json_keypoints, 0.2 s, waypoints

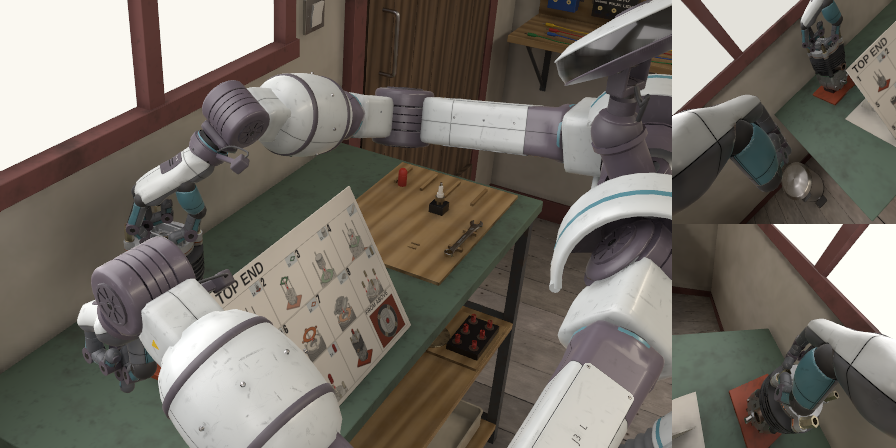R 809 116 254, 3 1 -100, 88 47 3, 0, tips 26 44 133, 27 72 136, 9 56 78. L 678 474 286, 0 0 -100, -87 50 0, 0, tips 29 -55 100, 26 -61 154, 8 -55 93. Base. Camera 178 1207 1038, 25 -82 -51, -95 -31 3
{"right": {"points": [805.6, 114.5, 374.4, 800.4, 111.6, 254.1, 818.0, 121.1, 254.8], "thumb": [25.7, 44.3, 132.6], "index": [27.3, 72.2, 136.1], "middle": [8.8, 55.9, 78.3]}, "left": {"points": [678.2, 473.4, 405.5, 669.6, 478.8, 285.6, 686.9, 468.9, 285.5], "thumb": [29.5, -55.0, 99.7], "index": [26.0, -60.5, 154.0], "middle": [8.3, -54.8, 93.0]}, "base": [0.0, 0.0, 0.000]}

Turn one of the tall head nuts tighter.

{"right": {"points": [805.6, 114.0, 374.9, 799.9, 111.5, 254.6, 817.8, 120.4, 255.3], "thumb": [31.0, 61.5, 123.6], "index": [30.0, 54.9, 125.7], "middle": [8.8, 55.9, 78.2]}, "left": {"points": [678.0, 473.0, 405.8, 669.4, 478.5, 285.8, 686.7, 468.5, 285.8], "thumb": [29.6, -55.4, 99.8], "index": [25.7, -59.8, 154.0], "middle": [8.3, -54.8, 92.9]}, "base": [0.1, 0.0, 0.000]}
